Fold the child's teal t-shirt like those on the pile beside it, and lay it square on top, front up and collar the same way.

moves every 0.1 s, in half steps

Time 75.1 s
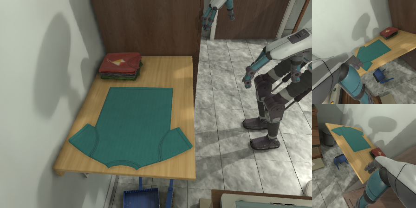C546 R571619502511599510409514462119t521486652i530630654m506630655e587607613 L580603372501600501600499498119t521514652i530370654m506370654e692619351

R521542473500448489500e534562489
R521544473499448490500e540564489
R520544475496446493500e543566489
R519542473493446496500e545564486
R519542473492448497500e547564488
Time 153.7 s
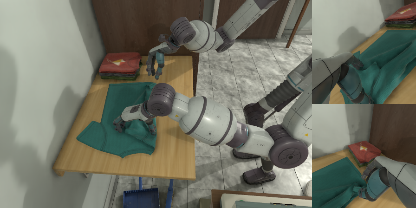C546 R486652450475589462446519582034t522531654i530585655m506586655e583654522 L468670381498600501597502476119t522509652i530370654m505370654e596656346

L497506500500500497500
L499504499500500497500
L499504496500502500500
L499506493t499498501
L500506489500502500500t499499500
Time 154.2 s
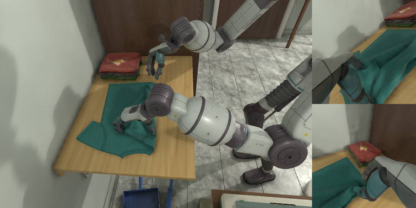C546 R486652450475589462446519582034t522531654i530585655m506586655e583654522 L468670380500600500597501475119t522509652i530370654m506370654e595655345

L502506487500502500500
L500506486500504500500t499499500m501500500
L499506484t499498501
L499506482500504500500
L500506483
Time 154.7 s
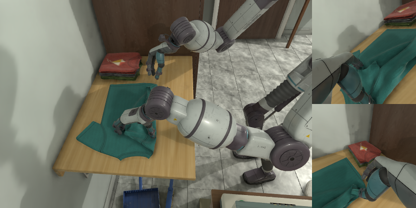C546 R486652450475589462446519582034t522531654i530585655m506586655e583654522 L468670377500600500596500472118t523508653i530370654m507369654e595654343

L502506482500504500500t498499500m499501501
L500506483
L500506480501504501500t498500499m499502501
L499508482501504501500m499502500
L500506480500504500500
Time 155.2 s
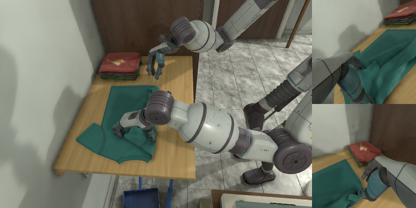C546 R486652450475589462446519582034t522531654i530585655m506586655e583654522 L468670373500600500595501470118t522508652i530370654m506369655e596653340

L500506483500504500500t498499501m499502500
L500506483500504500500
L499506484
L499506484500502500500
L500506486500504500500t499500499
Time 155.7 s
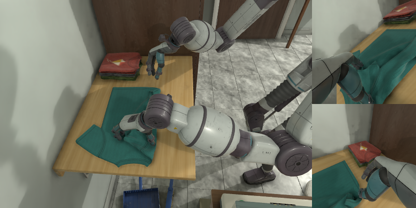C546 R486652450475589462446519582034t522531654i530585655m506586655e583654522 L468670369500600500595500468117t522508653i530370654m505370654e596652337

L500506486
L500506489
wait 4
L500506497
Lm500501500
hold
L499508499
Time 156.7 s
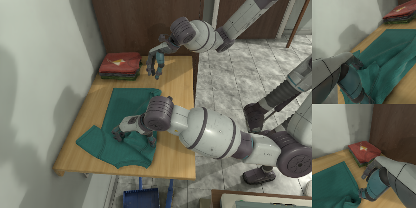C546 R486652450475589462446519582034t522531654i530585655m506586655e583654522 L468670368500600500594500466118t522508652i530370654m506370654e596652336

R499500499e507508485
Re519522462 Lm500501501
Re529530444
Re532532438
Re532528435
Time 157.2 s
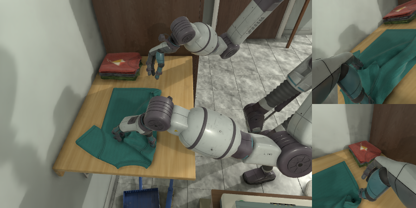C546 R486652450475589462445520582034t522531654i530585655m506586655e588659513 L468670368500600500594500466118t522509652i530370654m506370655e596652336

Re527524442 L500508497500500500500
hold
L500506497
hold
hold
hold
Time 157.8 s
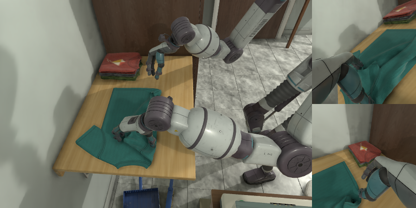C546 R486652450475589462446519582034t522531654i530585655m506586655e592662506 L468670368499600500594501467118t522509652i530370654m506370655e597652336

R507498499503494500500t500497500i500502500m500502500 L501498499500502500500
R516498499506488500500t500494500i500506500m500506500 L500486500
R521496499507484501500t500491500i500509500m500509500 L501476501500502500500
R524496499508484503500t500490500i500510500m500510500 L501468504500504500500t499490504i500502501m500501500
R527494499508482503500 L504468507500506500500t500488502i500505501m500504499
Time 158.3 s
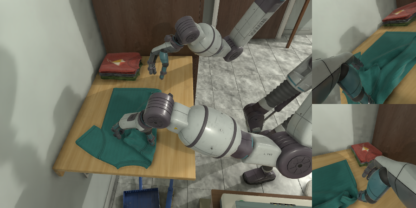C546 R490651450478591465437514576054t521521654i530595655m506596655e593662510 L468665368499600500593501464113t521505654i530372654m506371655e595651335

R531496497510480502500 L504468510499508499500t500486501i500508501m500508500
R531494497510478502500 L507472516500514497500t501494499i500509500m500510500
R533494496510476502500 L508474520501518499500t500496499i500510500m500511500
R534494497510474502500 L512480527500520500500t500495500i500510500m500511500
R537494498511474503500 L515484533500520500500t500491500i500510500m500511500
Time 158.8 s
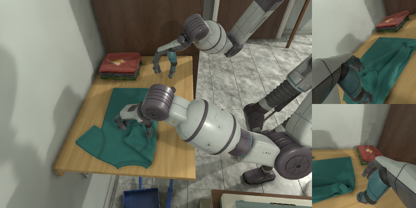C546 R499649449482594470422506563058t521519654i530597655m506598655e596661518 L471659373500600499588500452084t521492654i530387655m506387655e593649334

R540494498511474503500 L517488540500522500500t500490500i500511500m500511500
R540494495511474503500 L518492544501524499500t500492500i500511500m500511500
R540494495511472503500 L521494550501524499500t500492500i500511500m500511500
R540494495513472502500 L522496554500524500500t500492500i500511500m500511500
R541496496513472502500e507484547 L524498558500524500500t500492500i500511500m500511500
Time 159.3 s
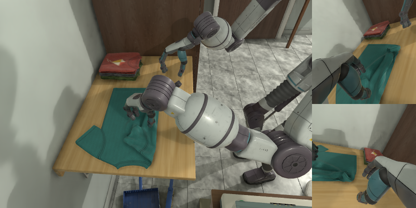C546 R508648449485596476411498545058t521519654i530597655m506598655e599658528 L475657384500600500578500437057t521480654i530403655m506402655e591648334

R542496495511470503500e507482550 L523498561501524499500t500492500i500511500m500511500
R542498495511468500500 L525496562501524499500t500491500i500511500m500511500
R542498495511468500500 L525496562501524499500t500490500i500511500m500511500
R541498496510466499500 L524494558500522500500t500489500i500511500m500511500
R540498495509466497500 L522496554500520500500t500488500i500511500m500511500e488502523
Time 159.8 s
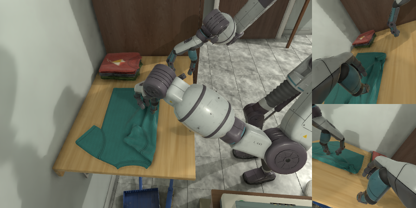C546 R519648448489598483402493519058t521519654i530597655m506598655e600654540 L481656399500600500563500422026t521466654i530420655m506419655e588648338

R525498497506478497500 L512498535501512499500t500489500i500506500m500506500
L504500516501506499500t500495499i500506499m500506499
L500500500t500498499i500502499m500501499
Lt501491497i500508498m500504499
Lt500499500i500501500m500501500
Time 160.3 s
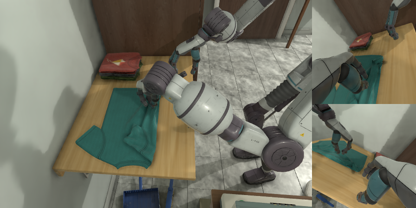C546 R522647447492599485401493509058t521519654i530597655m506598655e600652543 L483656404500600500558500419003t522453652i530431654m506428654e587649340

R508500500501492499500 L503498511500504500500t500499500
R523500497506478497500 L510494530500510500500t500494498i500503499m500502499
R534500495509470497500 L515496544500516500500t500501500i500499500m500499500
R538500493510466499500 L517500545500520500500t500496499i500503499m500501499
R538502493510468499500e495474538 L514508540500520500500t500494498i500504498m500502499
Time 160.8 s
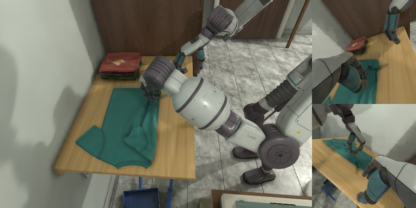C546 R529648447496599490401495488058t521519654i530597655m506598655e600649548 L486655412500600500548500412000t522451652i530432653m506429653e585648342

R535500493509468497500 L511514534500518500500i500505498m500503499
R533500493507470496500 L510520527500516500500i500503499
R523502495506476497500 L507526521501514499500t500503501i500498501m500499501
R513502496 L504520513501510499500t500505501m500498501
L503512506t500504501
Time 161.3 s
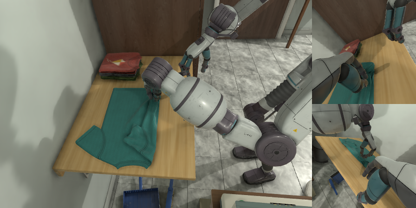C546 R535648446498600495405497470058t521519654i530597655m506598655e598644554 L487660417500600500538500407000t521451652i530432653m506430654e585649344

Lt500504502i500497501m500499501
Lt500499500i500499500m500501500
R500500500500498500500 L500500500t501494498i500503499
Lt500501501i500499501m500500501
hold
hold
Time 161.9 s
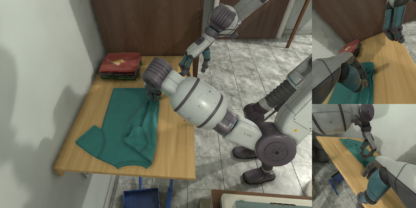C546 R535648446499600495405497469058t521519654i530597655m506598655e599644554 L487660417500600500538500407003t521453653i530430655m506430655e585649344

L500508503
L501516504
L501524504
L501526504
L500526506
